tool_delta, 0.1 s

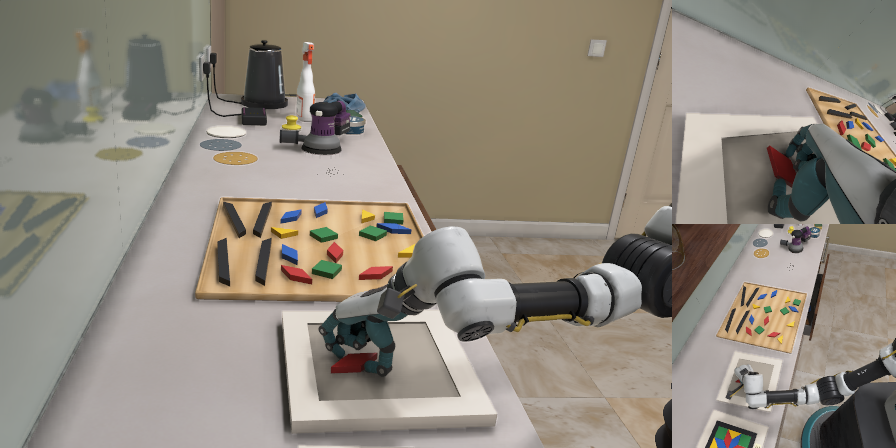R 58 531 762, -3 100 -1, -81 -2 58, 21, tips 17 22 107, 17 72 108, 6 44 71, -10 41 63, -22 39 56. Base. Camera 548, 2 38 92, 100 -6 0

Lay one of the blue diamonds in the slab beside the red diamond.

R500500500500500500499t500500500i500500500m500500503r500500502l501500502 B500500500
